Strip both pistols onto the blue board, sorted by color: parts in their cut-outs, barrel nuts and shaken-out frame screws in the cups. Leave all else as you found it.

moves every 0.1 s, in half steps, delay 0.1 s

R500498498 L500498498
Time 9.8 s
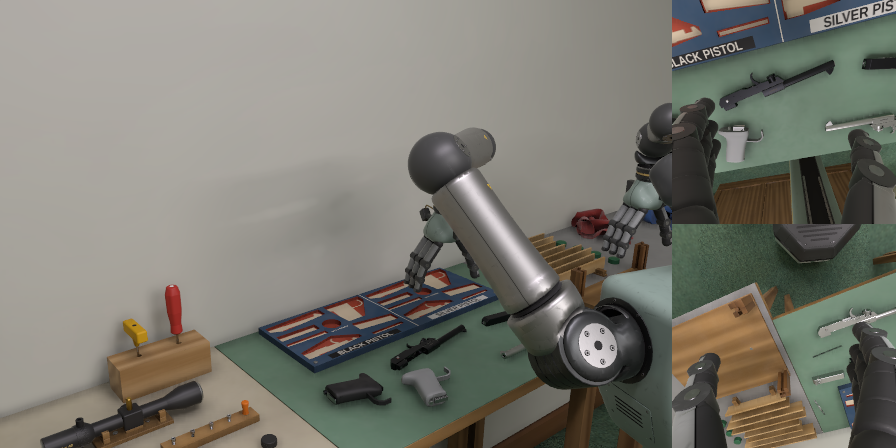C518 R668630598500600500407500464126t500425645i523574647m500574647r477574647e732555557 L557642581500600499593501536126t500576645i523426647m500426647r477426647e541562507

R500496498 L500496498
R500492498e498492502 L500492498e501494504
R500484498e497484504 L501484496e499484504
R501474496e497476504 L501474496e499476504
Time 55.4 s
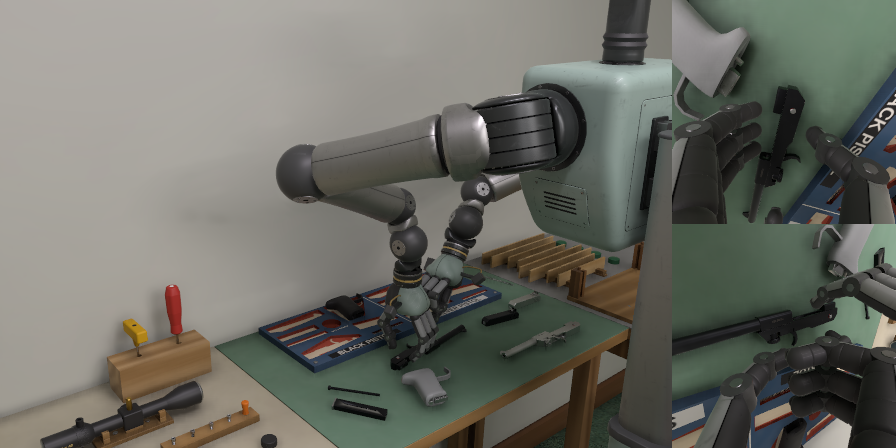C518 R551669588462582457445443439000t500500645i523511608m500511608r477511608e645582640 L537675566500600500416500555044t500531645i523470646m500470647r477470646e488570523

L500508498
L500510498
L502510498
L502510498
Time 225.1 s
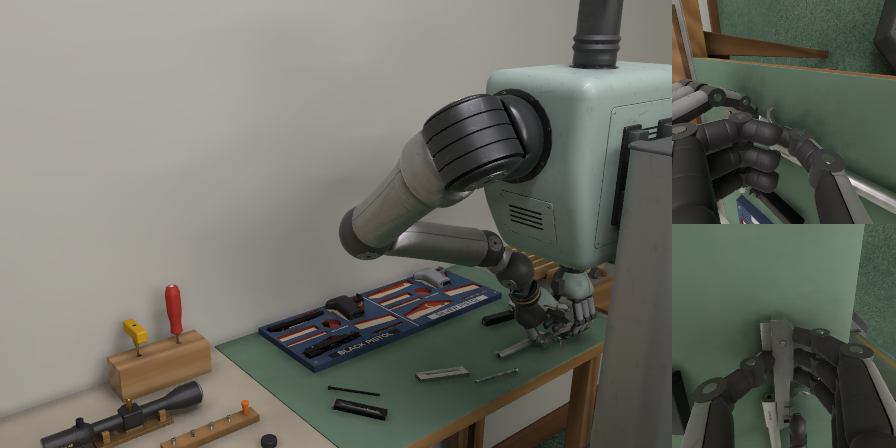C518 R631680597501600500562500421015t500483644i523514646m500515646r477514646e687560613 L616678581546582534434558452000t500497643i523489608m500489608r477489609e513599531

R491498491i500492497m500491497r500489496 L481502487e485500492
Rt500519491i500490496m500489496r500488495 L491502493t500507503e494500497
Rt500522490i500489496m500488495r500487494 Lt500507503
Rt500524488i500487495m500486495r500485494 Lt500508504
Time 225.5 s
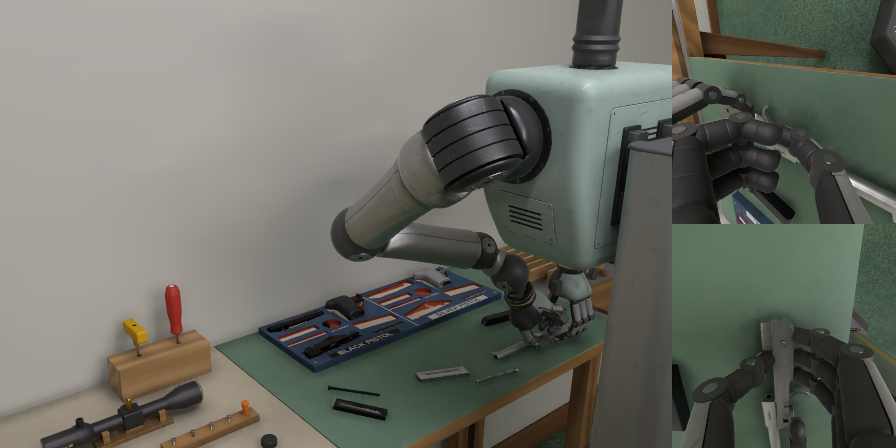C518 R630680596501600500562500421015t500483644i523515646m500515646r477514646e686561614 L613677580547582534434558452000t500497644i523489608m500489608r477489609e510599529

L496502497
Rt500519492i500490496m500489496r500488495 L494492497t500508504
Rt500516493i500492497m500491496r500490496 L492482501t500508504
R504498503 L505482509
R511498508 L522488517t500501500
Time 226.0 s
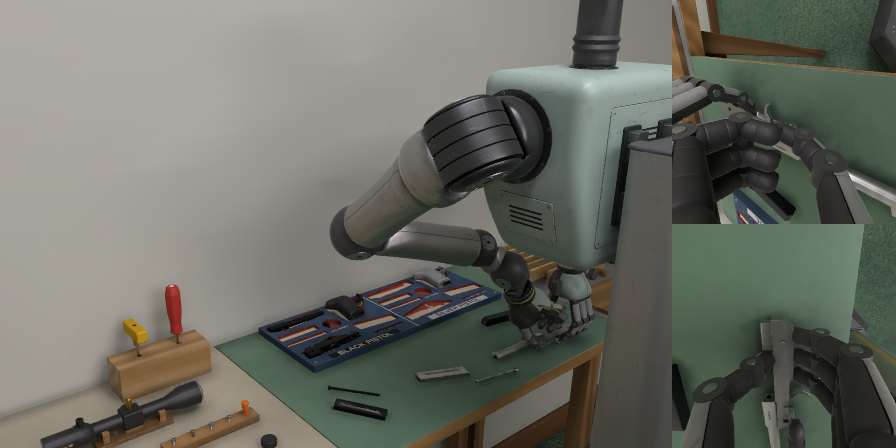C518 R630680596500600500562500421015t500483644i523514646m500515646r477514646e686561614 L613676580546582534434557452000t500503647i523489608m500489608r477489609e509598530

R519498513 L539496523t500496498
R522498513 L545502528e547498524
R515498506 L528512518t500496498
L506518503
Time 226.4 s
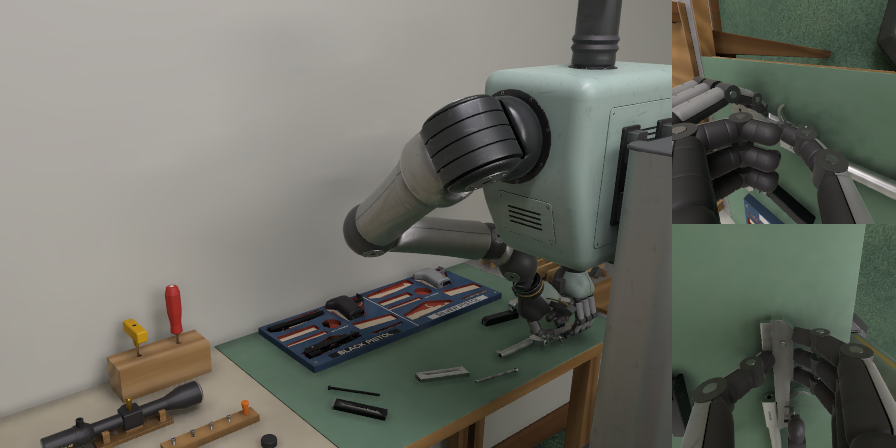C518 R633680598500600500562500421015t500483644i523514646m500515646r477514646e689559611 L620675585546582534434557452000t500503646i523489608m500489608r477489609e517598534

R495498493 L487514488
R487498490 L476508481
R485498488 L473506476
R485498488t500519491i500491496m500489496r500488495 L473504478
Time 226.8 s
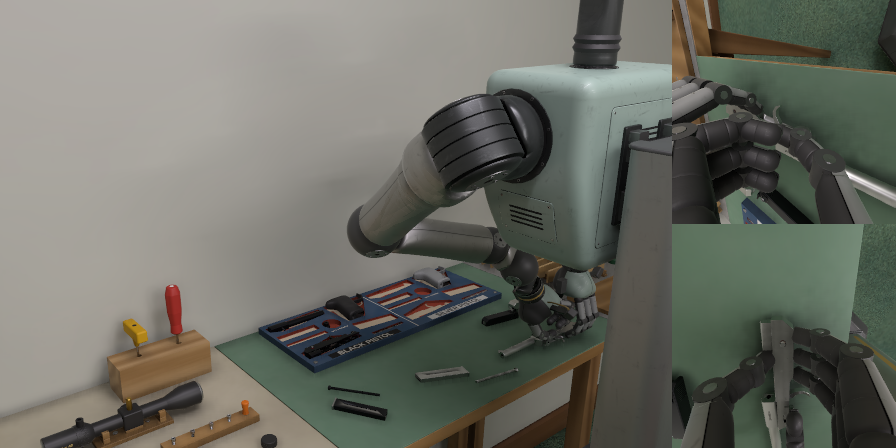C518 R633680598501600500562500421015t500483644i523514646m500515646r477514646e689559612 L619677585546582534434557452000t500497644i523489608m500489608r477489609e516598533

R486498486t500518493i500491497m500490497 L473504478t500505503
R485498488t500517493i500492497m500491497r500489496 L475502478
Rt500519491i500491496m500490496r500488495 L482492484t500506503e480492495
Rt500522490i500489496m500488496r500486495 L491480493t500507504e489488505
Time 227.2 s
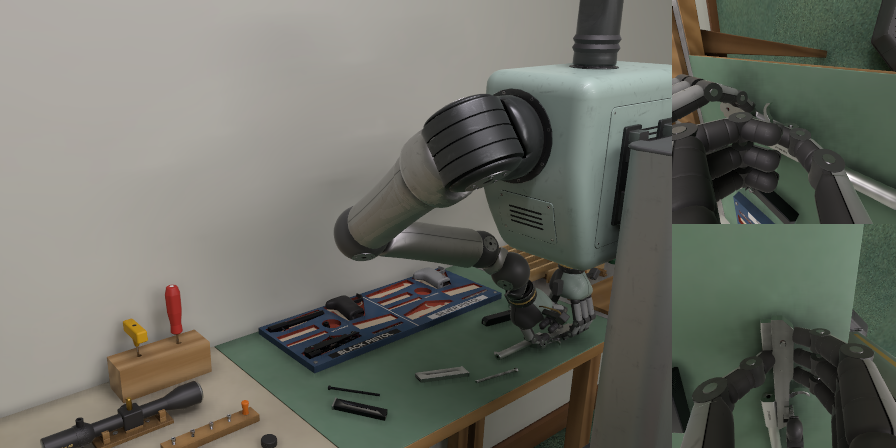C518 R630680596501600500562500421015t500483644i523515646m500515646r477514646e686561613 L614677581546582534434558452000t500497643i523489608m500489608r477489609e510599530

R504498501t500521491i500490496r500487495 L507480505t500504502e507492511
R511498506t500516493i500492497m500491497r500489496 L524488515t500501500e524496517
R521498513 L539496523t500498499e540500521
R522498515 L543502528e548502520
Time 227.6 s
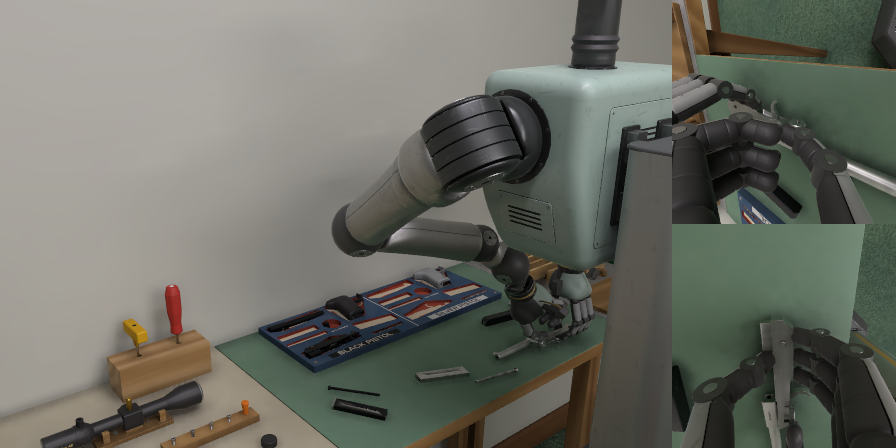C518 R631680596500600500562500421015t500483644i523514646m500515646r477514646e687560613 L615674582546582534434557452000t500502646i523489608m500489608r477489609e511597532

R515498508 L528512518e533506510
R504498501 L506520503e512508500
R493498493 L487514488e493506493
R487498488 L476508481e479502489
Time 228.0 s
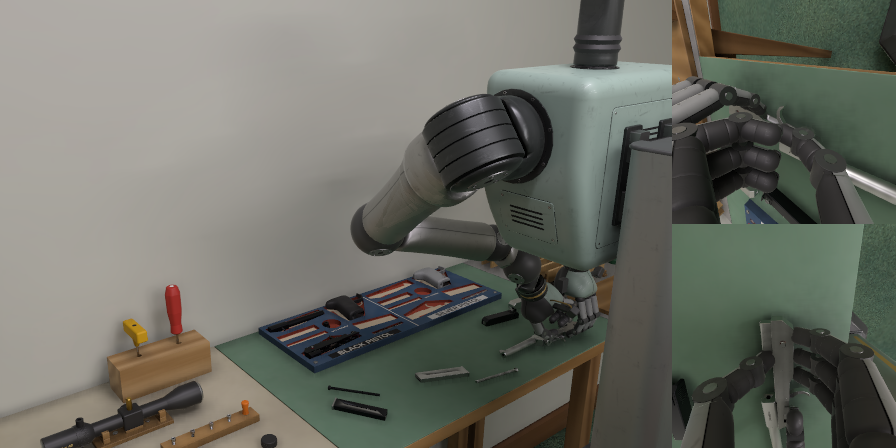C518 R634680599500600500562500421015t500483644i523514646m500515646r477514646e690559611 L621677586546582534434557452000t500499645i523489608m500489608r477489609e518598534

R486498486 L475506478e476500487
R484498486t500519492i500491497m500489496r500488495 L473504478t500504502e474500486
R484498486t500522490i500489496m500488495r500486494 L473504478t500505502e474500486
R485498488t500524488i500488495m500487494r500485493 L474502480t500506503e476500487
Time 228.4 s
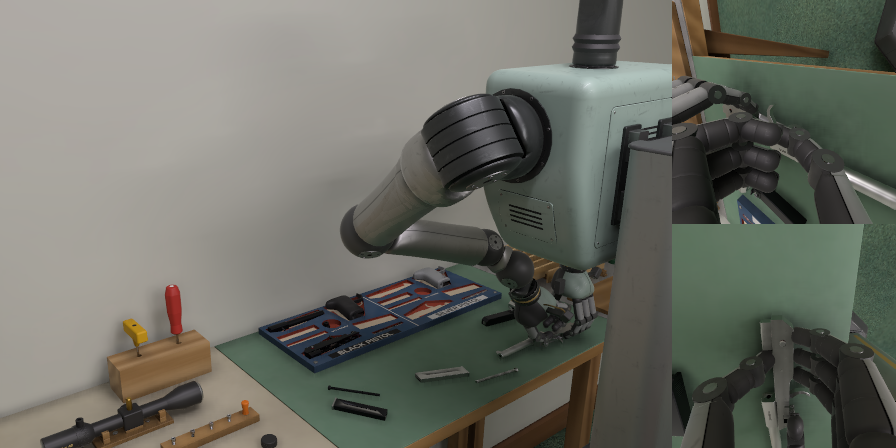C518 R632680597501600500562500421015t500483644i523514646m500515646r477514646e688560612 L616677582546582534434557452000t500496643i523489608m500489608r477489609e513598531

R489498491 L482490485t500507503e481494493
Rm500487495 L493480493t500507503e492490503
R504498501t500522490i500489496m500488496r500487494 L509480505t500504502
R511498508t500516493i500493498m500491497r500489496 L524488515t500499500
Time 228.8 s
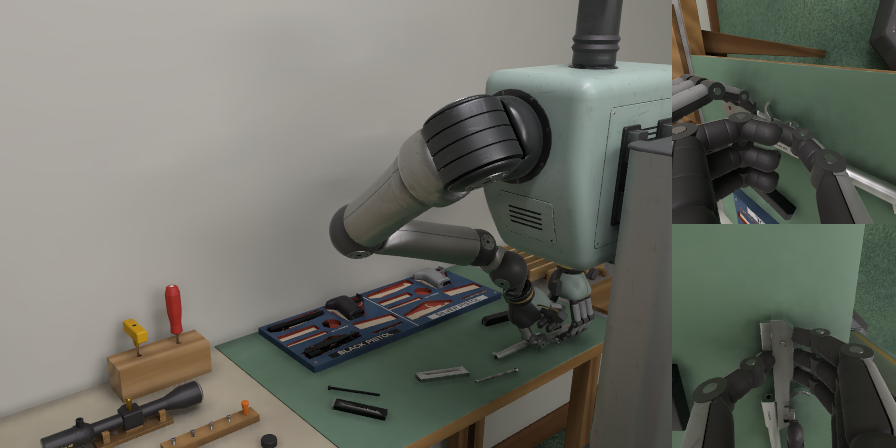C518 R630680596500600500562500421014t500483644i523514645m500515646r477513646e686561613 L613676580546582534434558452000t500500645i523489608m500489608r477489609e509597530

R521498513 L537496523
R522498513 L541504526
R515498508i500492497 L528512518
R504498501 L506518503
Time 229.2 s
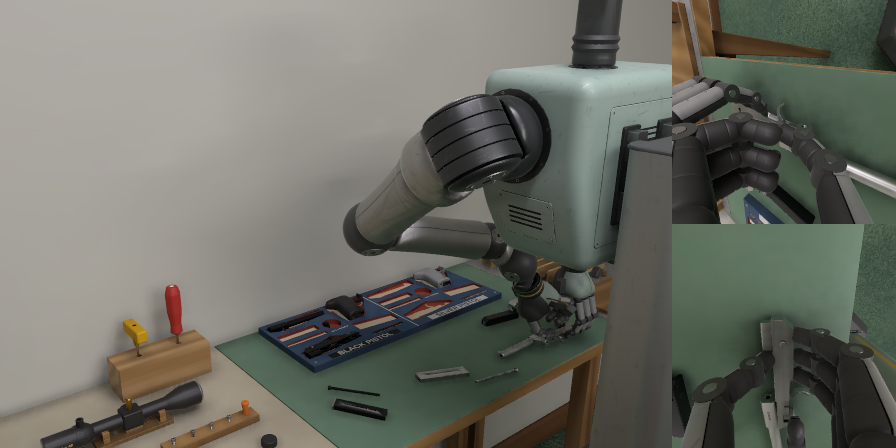C518 R633680598500600500562500421015t500483644i523515646m500515646r477514646e689559611 L620675585546582534434557452000t500501646i523489608m500489608r477489609e517598534

R493498493 L487514490
R485498488 L476508481t500501500e479498493
R483498488t500518492i500491497 L473506478
R483498488t500520491i500490496m500489496r500487495 L473504478t500504501
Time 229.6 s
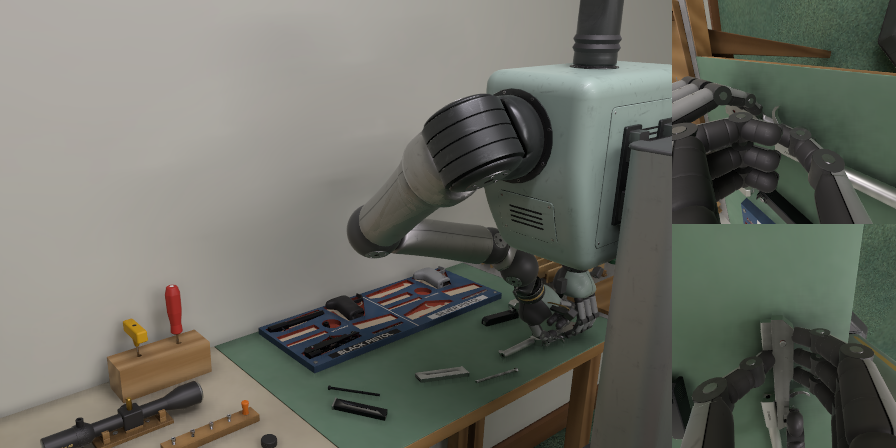C518 R633680598501600500562500421015t500483644i523515646m500515646r477514646e689560612 L620677585546582534434557452000t500497644i523489608m500489608r477489609e516598533

R486498486t500523489i500488496m500487495r500485494e482500512 L475504478t500505502
R486498486t500524488i500488495r500485493e482500512 L474502480t500506503
R489498491 L482490485t500507503
L491480493t500507504
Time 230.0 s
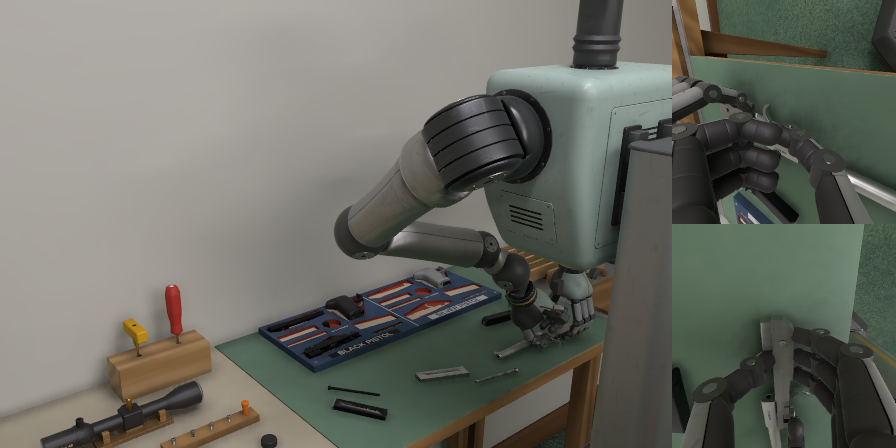C518 R630680596500600500562500421015t500483644i523514646m500515646r477513646e686560614 L614678581546582534434558452000t500497643i523489608m500489608r477489609e510598530

R504498501t500522490i500489496m500488495r500486494 L507480505t500504502
R511498506t500516494i500492498m500491497r500489496 L524488515t500499500
R519498511 L539496523
R522498513t500516493i500492497 L543502528e546500522
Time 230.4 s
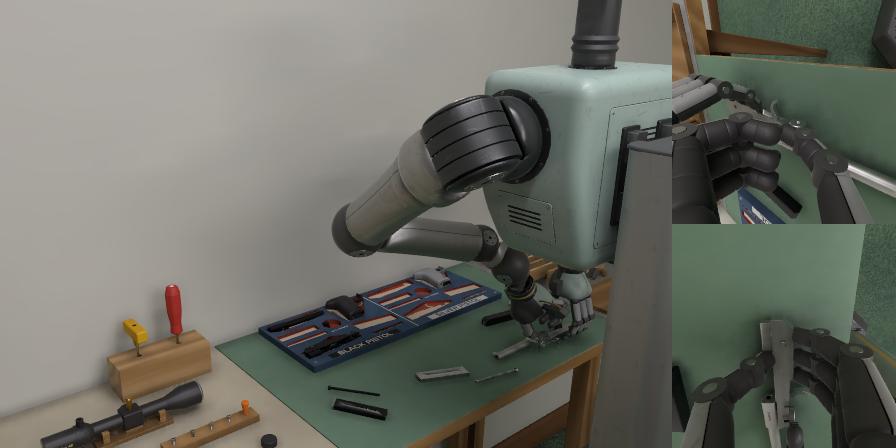C518 R631680597500600500562500421015t500483644i523514646m500515646r477513646e686560613 L615674582546582534434557452000t500503646i523489608m500489608r477489609e511597531

R515498508t500517493 L526512518e532500514
L506520503e512504502
R495498493 L487514488
R487498490 L476508481
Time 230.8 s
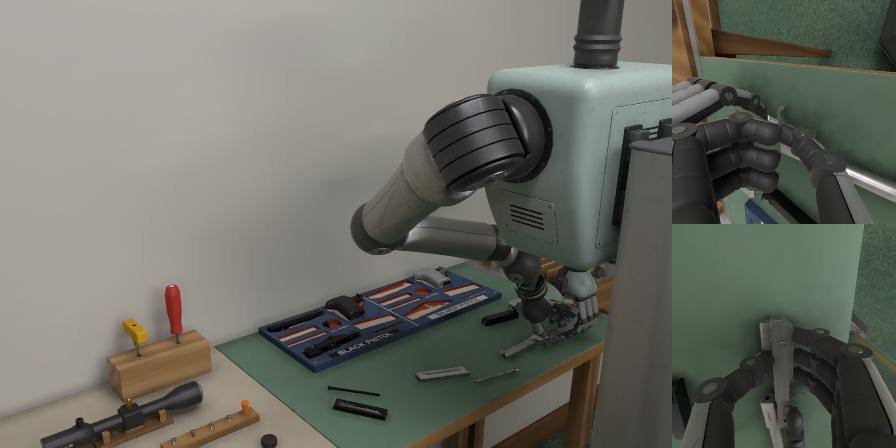C518 R634680599500600500562500421015t500482644i523514646m500515646r477514646e689559611 L621677586546582534434557452000t500499645i523489608m500489608r477489609e518598534

R485498488 L475506478
R485498488 L473504478t500504502
R486498486t500520491i500491497m500490496r500488495 L473504478t500505502
R485498488t500522489i500490496m500488495r500487494 L473504478t500506503
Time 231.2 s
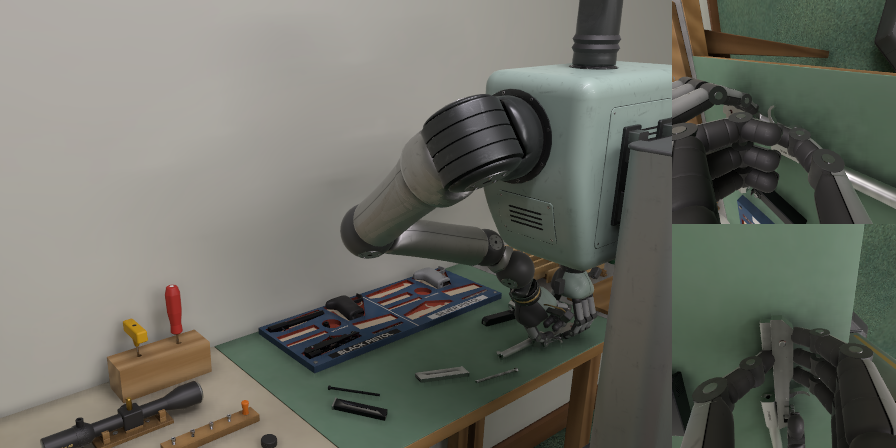C518 R632680597501600500562500421015t500482644i523514646m500515646r477514646e687560613 L616677583546582534434558452000t500496643i523489608m500489608r477489609e513598532

R491498491t500525488i500488496m500487495r500485494 L482502485t500507503
Ri500488495
Rt500522490i500490496m500488496r500487495 Lt500508504
R498500498t500524488i500488495m500487495r500485494
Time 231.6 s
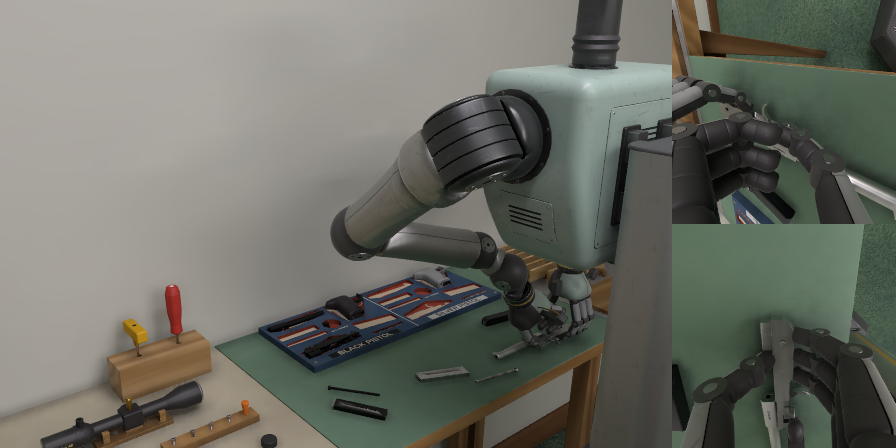C518 R630680596501600500562500421014t500483644i523514646m500515646r477513646e686560614 L613677580547582534434558452000t500497643i523489608m500489608r477489609e510598530

Lt500508504
Rt500521490i500489496m500488495r500486494 L495492495t500508504
R498498498t500524488i500488495m500487495r500485493 L497482496t500509504e495488507
R504498501 L509482505
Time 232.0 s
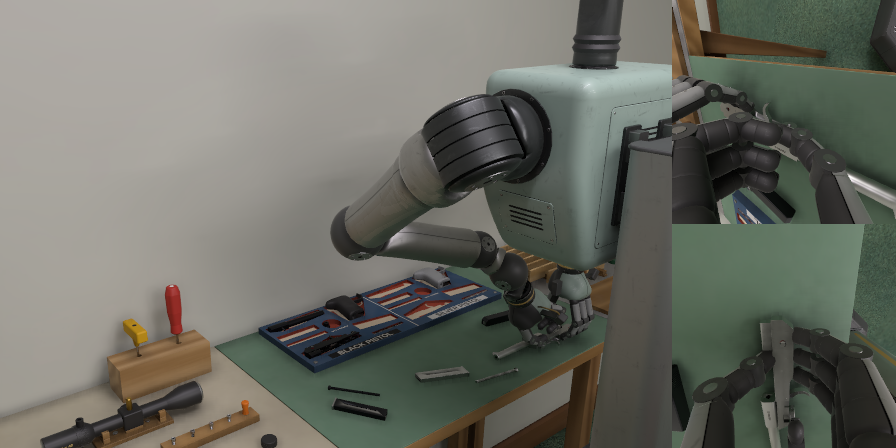C518 R630680596500600500562500421014t500483644i523514646m500515646r477513646e685560614 L613677580546582534434558452000t500498644i523489608m500489608r477489609e509598530

R511498506t500522490i500490496m500488496r500486494 L524488515t500499500
R521498511t500516493i500493497m500491497r500489496 L537496523t500496498
R522498515 L543502528t500495498
R515498508i500492497 L528512518t500496498
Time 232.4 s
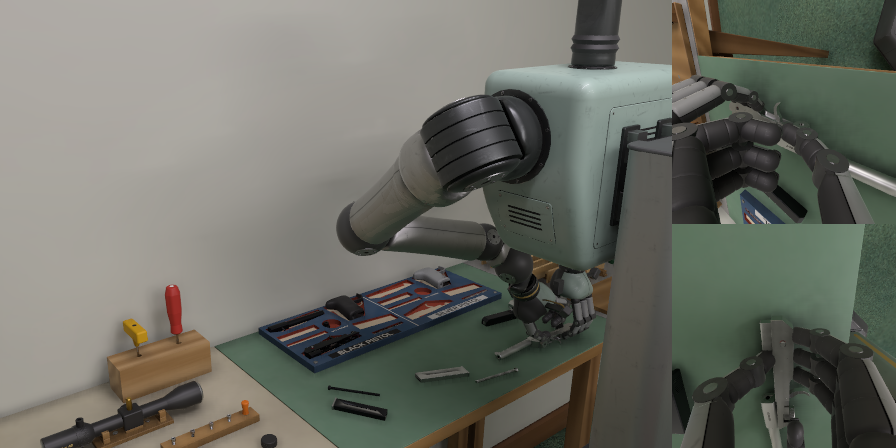C518 R632680597500600500562500421015t500483644i523514646m500515646r477513646e688560612 L617675583546582534434557452000t500504647i523489608m500489608r477489609e514597533

L505520505
R493498493 L487516490
R487498490 L476508481e481498491
R485498488t500518492 L473506478e473496490
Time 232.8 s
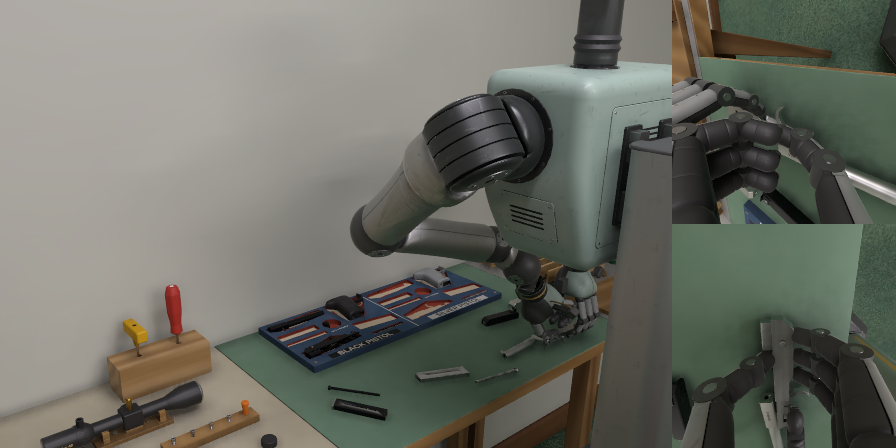C518 R634680599500600500562500421015t500483644i523515646m500515646r477514646e689559612 L620677585546582534434557452000t500497644i523489608m500489608r477489609e517598533

R486498486t500520491i500490497m500489496r500487495 L473504478t500504502e473500488
R486498486t500518492i500491497m500490496r500488495 L473504478t500505503e474500486
R485498488t500520491i500490497m500489496r500487495 L472502480t500506503e476498487
Rt500523489i500488496m500487495r500486494 L480492485t500507503e481494493
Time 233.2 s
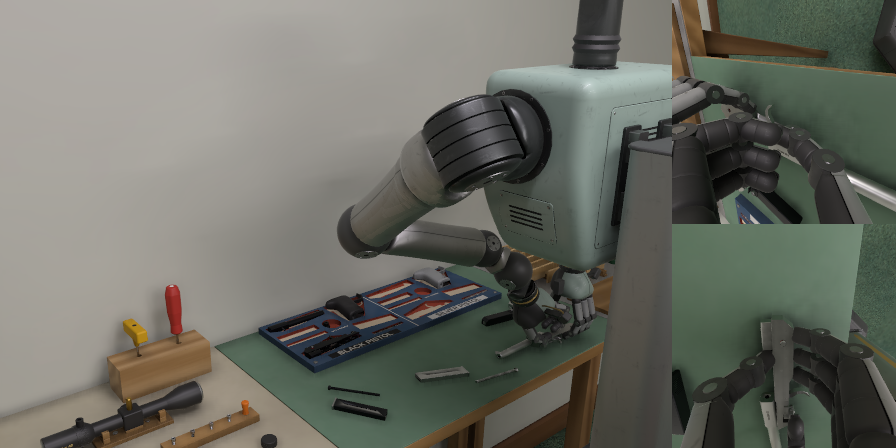C518 R631680597501600500562500421015t500483644i523515646m500515646r477513646e687560613 L615678581546582534434558452000t500496643i523489608m500489608r477489609e512598531

Rt500524488i500488495r500485493 L491480493t500508504e490492503
R504498501t500522490i500489496m500488495r500486494 L507480505t500505502e507492511
R511498506t500516493i500493497m500491497r500489496 L524488515t500499500e524496515
R519500511 L539496525e542500522
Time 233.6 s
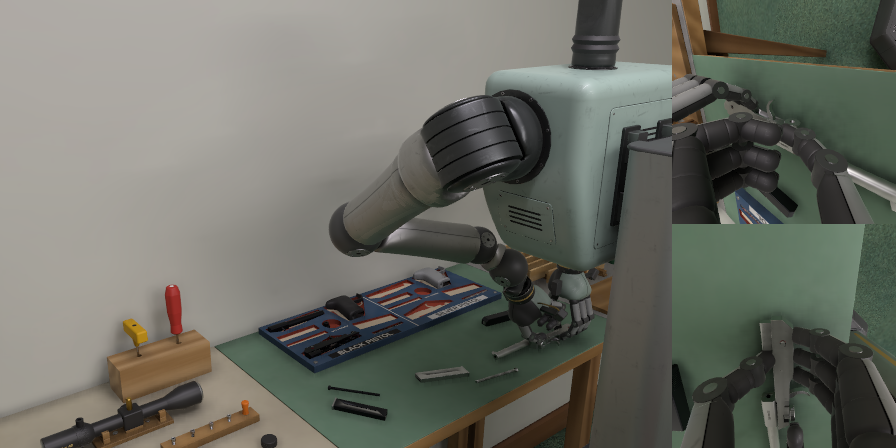C518 R630680596500600500562500421015t500483644i523514646m500515646r477513646e686560613 L613675581546582534434557452000t500503646i523489608m500489608r477489609e510597531

R522498513 L543502528e548504520
R515498508t500518492i500491497r500489495 L528512518t500498499e533506510
Rt500517493i500492497 L506520503e512508500
R495498495 L487514488e493506493
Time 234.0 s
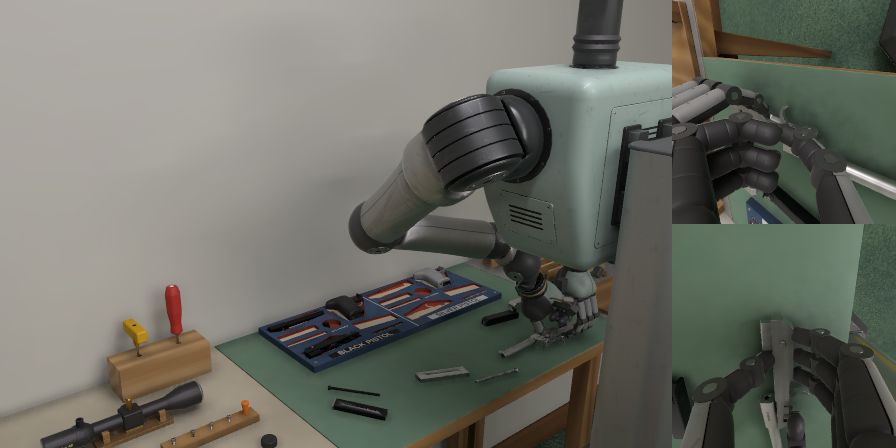C518 R634680599500600500562500421015t500482644i523515646m500515646r477514646e689559611 L621676586546582534434557452000t500501646i523489608m500489608r477489609e518597534

R487498490 L476508481e479502489
R485498488 L473506478t500503501e476500487
R487498488 L473506478t500504502e474500486
R487498488 L473504478t500506503e474500486
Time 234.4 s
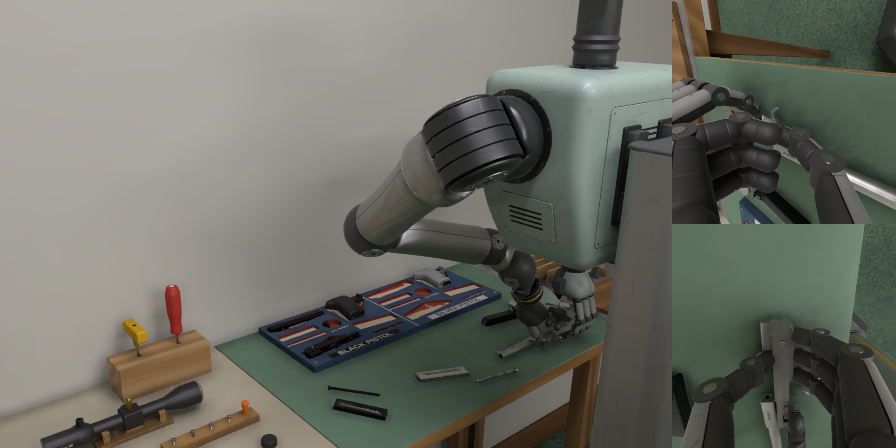C518 R632680598501600500562500421015t500482644i523515646m500515646r477513646e688559612 L618677583546582534434558452000t500496643i523489608m500489608r477489609e515598532

R487498488 L472502480e473498488
Rt500519491i500491496m500490496r500488495 L480490485t500508504
Rt500517493i500492497m500491497r500490496 L491480493
R504498501 L509480505t500504502
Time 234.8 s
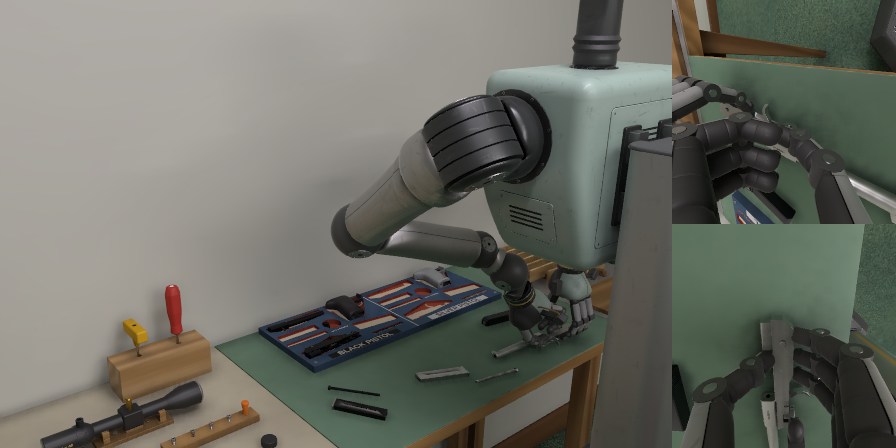C518 R630680596500600500562500421015t500482644i523514646m500515646r477513646e686561614 L613677580546582534434558452000t500499644i523489608m500489608r477489609e509597530

R511498506 L524488515t500499500
R519498511 L537496523t500498499
R522498513 L543502528
R515498508 L528512518t500498499
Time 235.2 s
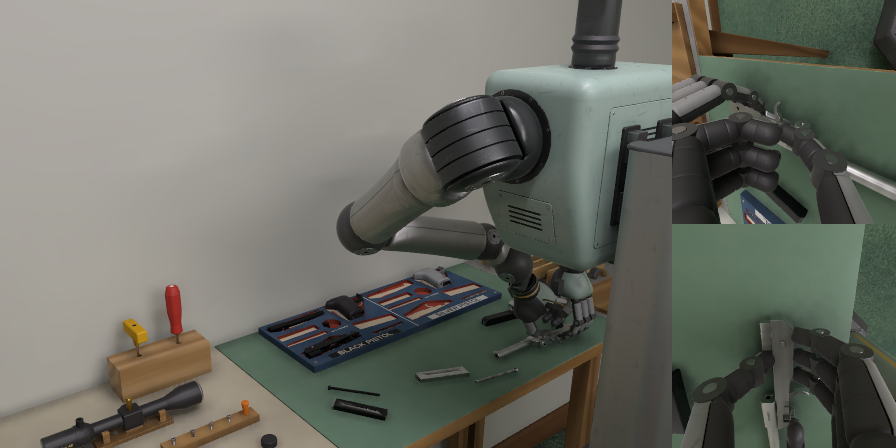C518 R632680597500600500562500421015t500482644i523514646m500515646r477514646e688560612 L617674583546582534434557452000t500502646i523489608m500489608r477489609e514597533

L506520503e512504502
R493498495 L487516490e493500495
R487498490 L476508481e479500491
R485498488 L473506478t500504501e474502486
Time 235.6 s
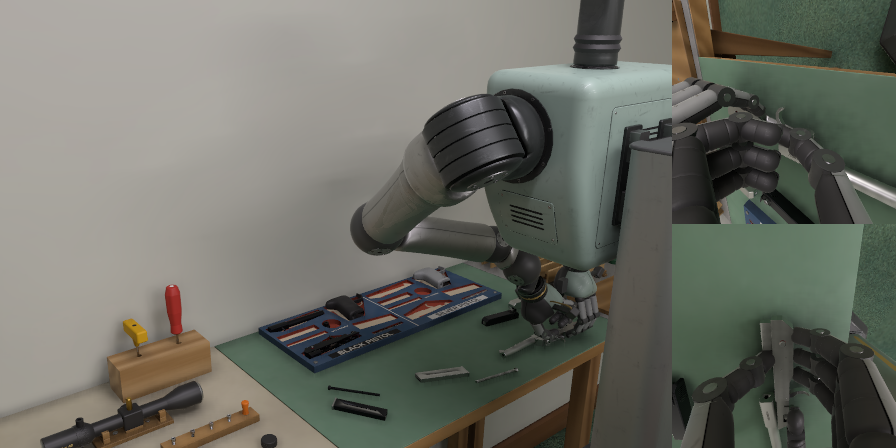C518 R633680599500600500562500421015t500482644i523514646m500515646r477514646e689559612 L620677585546582534434557452000t500497644i523489608m500489608r477489609e517598534

R486498486t500519491i500491497m500490496r500488495 L473504478t500505502e474500486
R486498486t500522489i500490496m500488495r500487494 L471504476t500506503e472498486
R487498488t500524488i500488496m500487495r500485494 L473502478t500507503e474498486
R491498491 L480490483t500508504e479494493
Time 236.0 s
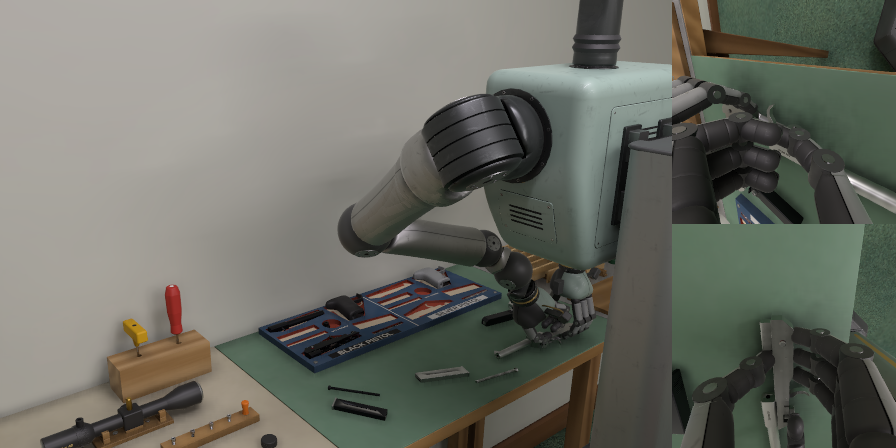C518 R631680597500600500562500421015t500483644i523514646m500515646r477514646e687560613 L615678582546582534434558452000t500496643i523489608m500489608r477489609e512598531

R497498496 L491480491t500509504e488490500
R504498501t500519492i500491497m500490496r500488495 L508480503t500506503e507492511
R511498508t500516493i500493497m500491497r500489496 L524488515t500499500
R521498513 L537496525t500497499
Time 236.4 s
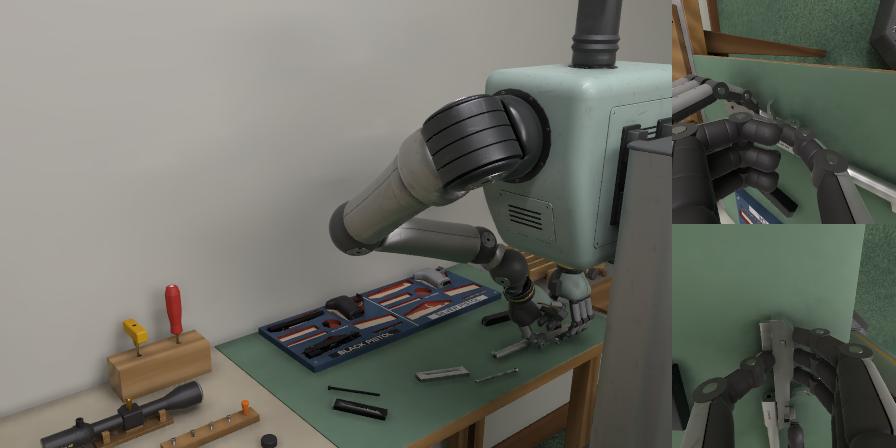C518 R630680596500600500562500421015t500483644i523514646m500515646r477514646e686560613 L613675580546582534434558452000t500503646i523489608m500489608r477489609e510596531

R522498513 L541502528
R515498506 L528512518
R504498501 L506520503
R493498493 L487514490
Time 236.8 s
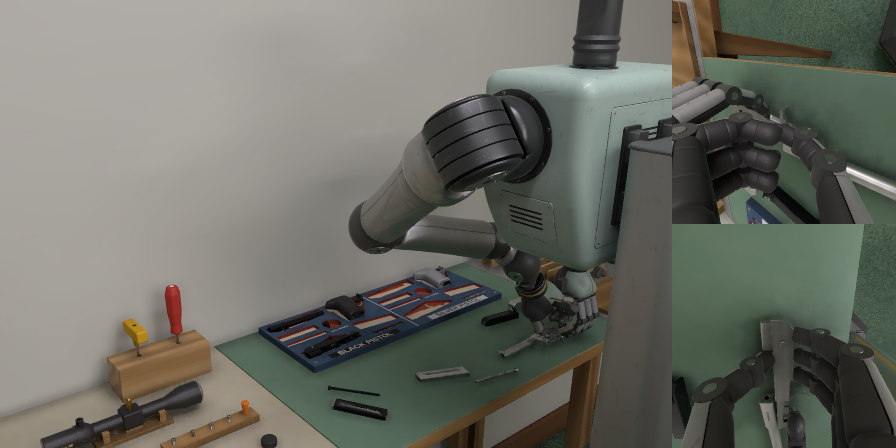C518 R634680599500600500562500421015t500483644i523515646m500515646r477514646e690559611 L621676586546582534434557452000t500501646i523489608m500489608r477489609e518597534

R487498490 L476510481
R485498488 L473506478t500503501e475498491
R485498488 L471504476t500505502e473496490
R486498486t500519492i500491497m500489496r500488495 L471504476e474498486
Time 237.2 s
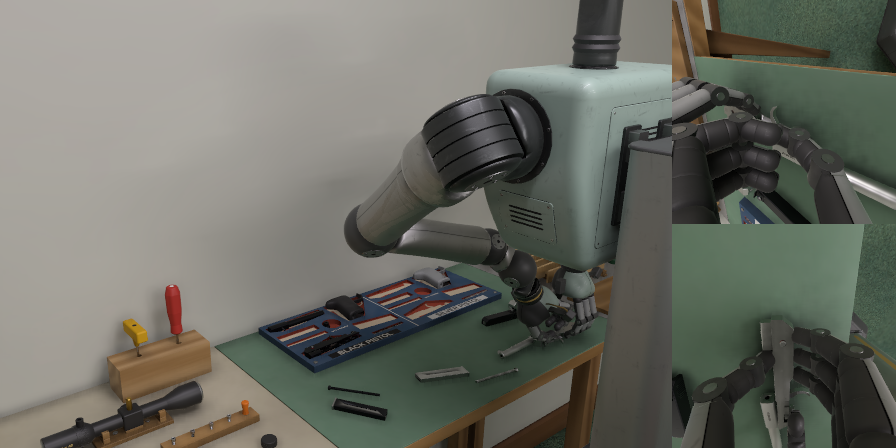C518 R632680598501600500562500421015t500483644i523515646m500515646r477514646e688560612 L618678584546582534434558452000t500496643i523489608m500489608r477489609e515598533

R488498486t500522490i500489496m500488495r500486494 L473504478t500507503e476498487
R491498491t500524488i500488495m500486494r500485493 L482504485t500508504
Rt500521490i500489496m500488495r500486494 Lt500509504
Rt500524488i500488495m500487494 L497502496t500510505
